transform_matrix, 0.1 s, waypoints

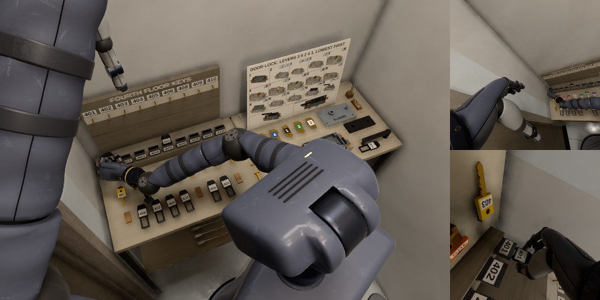R 741 19 106, 88 -39 -27, 41 91 2, 16, tips 15 26 124, 15 69 125, 6 45 62, -10 43 56, -22 42 50. L 413 49 762, 0 0 -100, -100 0 0, 96, tips 15 12 123, 21 -106 124, 4 -106 125, -13 -107 122, -28 -104 102. Base. Camera 53 176 1061, 37 -40 -84, -73 -69 1
right matrix: -0.236 0.412 0.880 0.741 0.127 0.911 -0.393 0.019 -0.964 0.019 -0.267 0.106; gripper: 0.016; thumb: 0.015 0.026 0.124; index: 0.015 0.069 0.125; middle: 0.006 0.045 0.062; ring: -0.010 0.043 0.056; little: -0.022 0.042 0.050
left matrix: 0.000 -1.000 0.000 0.413 -1.000 0.000 -0.001 0.049 0.001 0.000 -1.000 0.762; gripper: 0.096; thumb: 0.015 0.012 0.123; index: 0.021 -0.106 0.124; middle: 0.004 -0.106 0.125; ring: -0.013 -0.107 0.122; little: -0.028 -0.104 0.102
base: 0.000 0.000 0.000

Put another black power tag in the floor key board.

right matrix: -0.235 0.411 0.881 0.741 0.127 0.911 -0.392 0.019 -0.964 0.019 -0.267 0.106; gripper: 0.001; thumb: 0.015 0.028 0.124; index: 0.015 0.067 0.124; middle: 0.006 0.044 0.063; ring: -0.011 0.043 0.055
left matrix: 0.000 -1.000 0.000 0.412 -1.000 0.000 -0.001 0.047 0.001 0.000 -1.000 0.762
